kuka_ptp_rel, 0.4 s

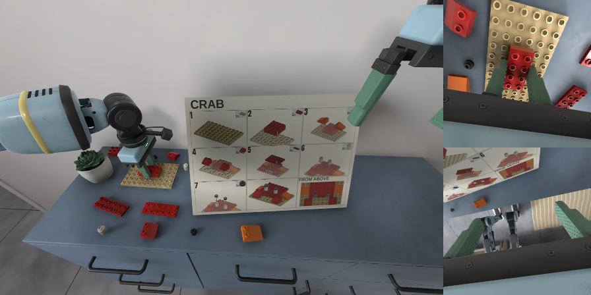R joints 155 48 -83 104 -63 112 -118, 457 -243 307, 0 0 -100, 0 -100 0, 110. L joints 133 44 -105 95 94 -79 -42, 568 248 29, 1 0 -100, -100 3 -1, 30. Torso joints 251. Base. Camera 242 4 436, 73 4 -68, 5 -100 0

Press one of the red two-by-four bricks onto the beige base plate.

R: PTP_REL {A1 -0.04, A2 -0.11, A3 -0.04, A4 -0.19, A5 -0.06, A6 0.01, A7 -0.10}
L: PTP_REL {A1 -1.08, A2 -0.25, A3 -0.17, A4 -0.43, A5 -0.72, A6 0.84, A7 -0.04}
L: GRIP(17.3)
SET_base({forward 0.1, left 0.3, turn_left 0.01})
